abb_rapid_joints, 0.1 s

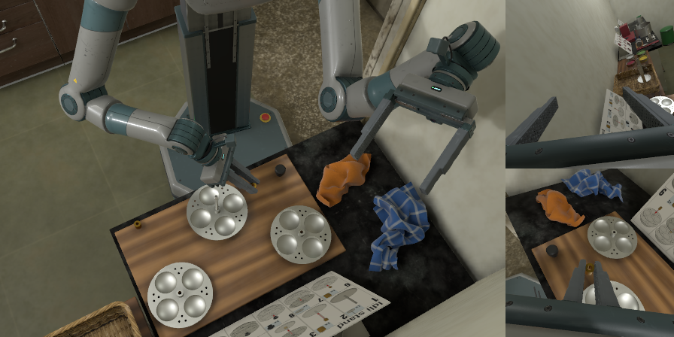R joints 7 30 -33 124 -140 70 -14, 476 -71 120, 34 56 -76, 86 -51 0, 16. L joints 56 -13 19 111 42 -113 127, 706 78 600, 56 -77 -29, -81 -44 -40, 128. Torso joints 884. Camera 973 -290 1355, -40 17 -90, 31 95 4
T_ROB_R: MoveAbsJ [7.5,29.8,-33.3,124.1,-140.0,70.3,-13.6], vmax, fine, tool0;
T_ROB_R: g_MoveTo 16.2;
T_ROB_L: MoveAbsJ [55.6,-12.7,19.0,110.7,41.6,-113.3,126.8], vmax, fine, tool0;
T_ROB_L: g_MoveTo 128.0;
Set_torso [884.3];

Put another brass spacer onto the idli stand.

T_ROB_R: MoveAbsJ [6.5,34.7,-27.3,129.5,-137.2,72.8,-8.5], vmax, fine, tool0;
T_ROB_R: g_MoveTo 0.0;
T_ROB_L: MoveAbsJ [55.6,-12.7,19.0,110.7,41.5,-113.3,126.8], vmax, fine, tool0;
